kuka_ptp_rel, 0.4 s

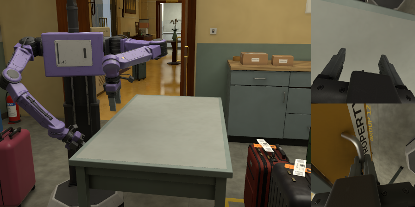R joints 64 14 55 73 -6 -16 -4, 411 77 43, -2 76 -65, -21 -64 -74, 10. L joints 91 53 80 108 -50 -110 -18, 438 215 296, -19 7 -98, -93 31 21, 74. Torso joints 799. Base. Camera 1878 194 682, -96 15 -26, 15 99 0

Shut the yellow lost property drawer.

R: PTP_REL {A1 0.00, A2 -0.13, A3 -0.01, A4 -0.13, A5 0.03, A6 -0.03, A7 0.05}
R: GRIP(0.1)
L: PTP_REL {A1 -0.07, A2 0.15, A3 0.00, A4 -0.12, A5 -0.08, A6 0.00, A7 -0.27}
